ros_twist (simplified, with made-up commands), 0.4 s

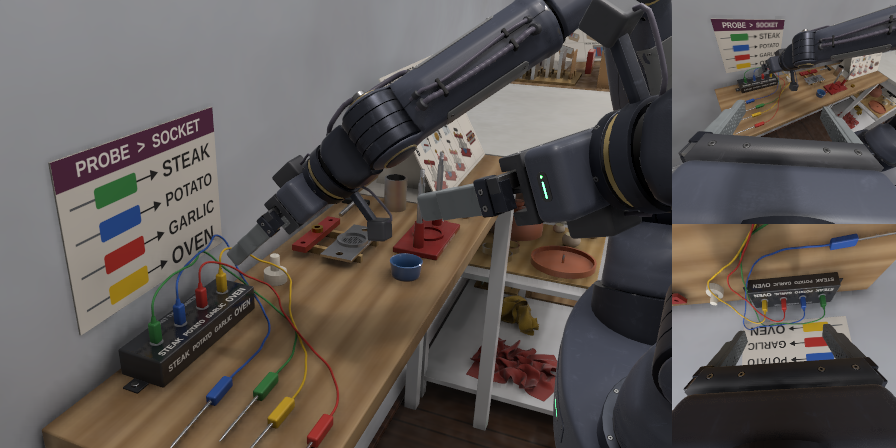R 560 57 174, 70 -8 -71, 10 99 0, 110. L 267 246 341, 70 -59 -41, -61 -78 8, 110. Base. Camera 229 741 512, 30 -87 -39, -95 -32 0

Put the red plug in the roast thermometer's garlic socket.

finished: true
